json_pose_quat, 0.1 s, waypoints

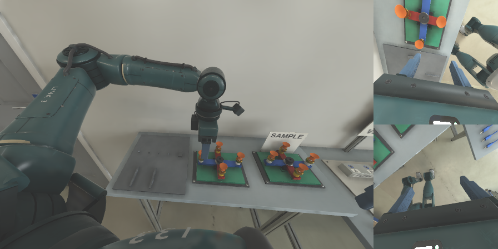R 331 -279 258, 0 0 -100, 0 -100 0, 110. L 391 103 199, 0 -1 -100, -94 -33 0, 70. Base. Camera 108 36 506, 72 33 -61, 42 -91 0
{"right": {"position": [0.331, -0.279, 0.258], "rotation": [0.000, 1.000, -0.001, 0.000], "gripper": 0.110}, "left": {"position": [0.391, 0.103, 0.199], "rotation": [0.002, 0.816, -0.578, 0.002], "gripper": 0.070}, "base": [0.000, 0.000, 0.000]}

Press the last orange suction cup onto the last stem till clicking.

{"left": {"position": [0.382, 0.099, 0.200], "rotation": [0.009, 0.816, -0.578, -0.004]}}
